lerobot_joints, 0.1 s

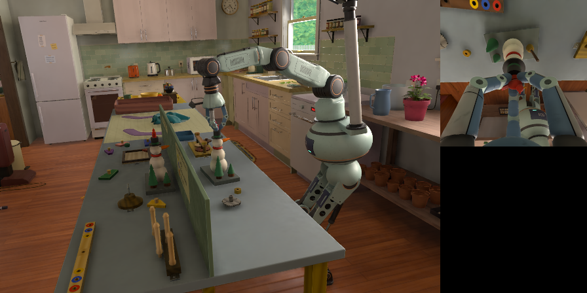R joints -31 53 38 -3 88 138, 548 337 221, -9 -4 -99, -28 -96 7, 10, tips 0 -12 145, 13 8 145, -10 5 145. Torso joints 279. Base. Camera 531 1690 554, 1 -96 -30, -100 1 -5
{"j1.pos": -31.3, "j2.pos": 53.2, "j3.pos": 38.1, "j4.pos": -3.2, "j5.pos": 87.9, "j6.pos": 137.8, "grip.pos": 7, "thumb_x.pos": 0.0, "thumb_y.pos": -11.8, "thumb_z.pos": 144.8, "index_x.pos": 13.1, "index_y.pos": 7.6, "index_z.pos": 145.3, "middle_x.pos": -10.2, "middle_y.pos": 5.4, "middle_z.pos": 144.9, "t1.pos": 279.5, "forward.pos": 0.0, "left.pos": 0.0, "turn_left.pos": 0.0}

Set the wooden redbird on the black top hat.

{"j1.pos": -31.2, "j2.pos": 53.9, "j3.pos": 38.0, "j4.pos": -3.2, "j5.pos": 87.8, "j6.pos": 137.8, "grip.pos": 10, "thumb_x.pos": 0.0, "thumb_y.pos": 9.3, "thumb_z.pos": 131.5, "index_x.pos": -14.4, "index_y.pos": -9.4, "index_z.pos": 124.9, "middle_x.pos": 16.5, "middle_y.pos": -8.4, "middle_z.pos": 124.5, "t1.pos": 279.2, "forward.pos": -0.1, "left.pos": 0.1, "turn_left.pos": 0.0}
